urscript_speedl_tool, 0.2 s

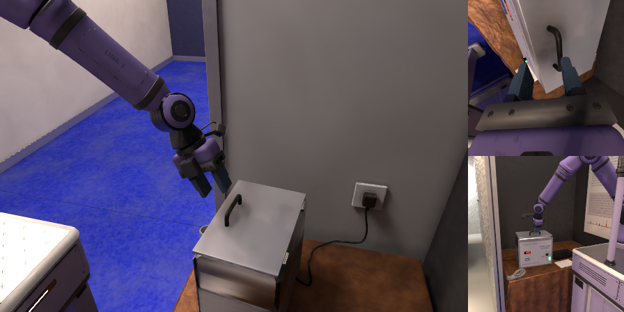R -53 448 612, 43 89 -17, 83 -46 -32, 46. Camera 775, -1 52 86, 100 2 0

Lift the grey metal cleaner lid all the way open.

speedl(in_tool([-0.023, -0.063, 0.109, 0.00, 0.00, 0.00]), a=5)
rq_move(131)
